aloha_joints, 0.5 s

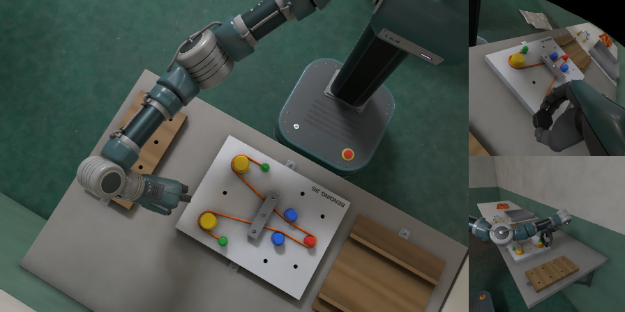R joints 61 32 -28 46 76 -111 -102, 598 -288 106, 0 -1 -100, -29 96 -1, 28, tips 15 25 124, 24 68 125, 6 68 125, -10 43 56, -22 42 51. Torso joints 692. Base. Camera 622 -97 1184, -16 -9 -98, -50 87 0
[1.057, 0.559, -0.483, 0.797, 1.331, -1.939, -1.785, 0.29, 0.015, 0.025, 0.124, 0.024, 0.068, 0.125, 0.006, 0.068, 0.125, -0.010, 0.043, 0.056, -0.022, 0.042, 0.051, 0.692, 0.000, 0.000, 0.000]

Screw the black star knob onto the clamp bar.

[1.157, 0.548, -0.852, 0.824, 1.554, -1.974, -1.992, 0.14, 0.017, 0.041, 0.120, 0.023, 0.060, 0.123, 0.006, 0.061, 0.123, -0.010, 0.043, 0.056, -0.021, 0.042, 0.051, 0.692, 0.000, 0.000, 0.000]
